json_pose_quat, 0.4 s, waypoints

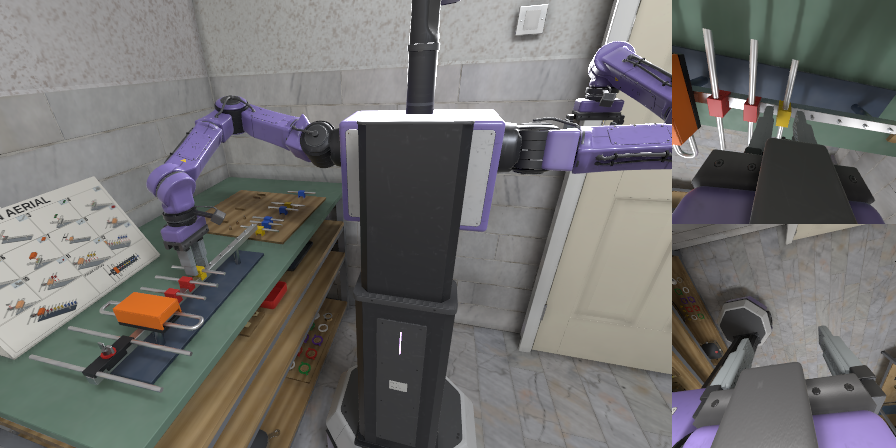R 322 -442 1067, 0 0 -100, 0 -100 0, 94. L -210 494 887, 0 0 -100, 100 2 0, 30. Base. Camera -732 -41 1315, 85 28 -45, 28 -96 -5
{"right": {"position": [0.322, -0.442, 1.067], "rotation": [0.001, 1.000, 0.001, 0.001], "gripper": 0.094}, "left": {"position": [-0.210, 0.494, 0.887], "rotation": [0.003, 0.699, 0.715, 0.001], "gripper": 0.030}, "base": [0.000, 0.000, 0.000]}

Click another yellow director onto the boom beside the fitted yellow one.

{"right": {"position": [0.322, -0.442, 1.066]}, "left": {"position": [-0.073, 0.532, 0.908], "rotation": [0.002, 0.702, 0.712, 0.001]}}
